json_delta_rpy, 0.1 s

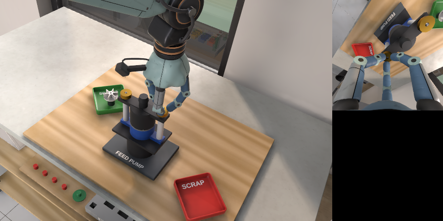R 438 -222 211, 1 0 -100, 99 14 1, 14, tips 0 -14 145, 12 9 145, -15 6 145. Camera -19 -392 689, 67 24 -71, 41 -91 9

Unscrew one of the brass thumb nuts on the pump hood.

{"arm": {"rotation": {"roll": -0.2, "pitch": 0.0, "yaw": 12.1}, "grip": 0.00}}
